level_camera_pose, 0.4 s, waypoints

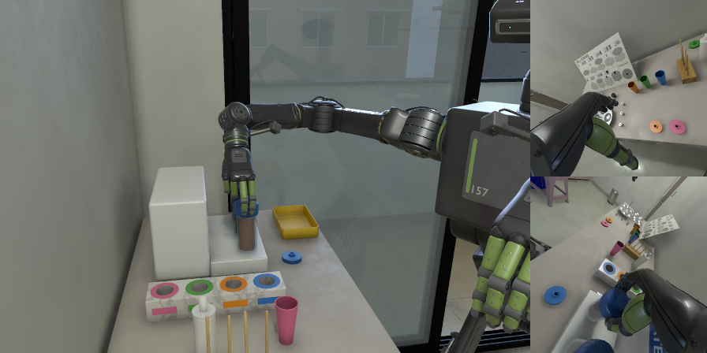R -47 390 951, 1 100 1, 14 1 -99, 52, tips 16 13 124, 23 80 125, 6 80 125, -10 42 56, -22 42 51. L 279 276 415, 0 100 0, 79 0 61, 96, tips 15 12 123, 21 -106 124, 4 -106 125, -13 -107 122, -28 -104 102. Base. Camera 553, 0 32 95, 100 0 0
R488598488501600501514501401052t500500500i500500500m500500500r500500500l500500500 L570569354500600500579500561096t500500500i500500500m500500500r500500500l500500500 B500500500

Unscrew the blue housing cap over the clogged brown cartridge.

R488597488501600501584500446037t501522496i499490499m500488497r500499501l501499502
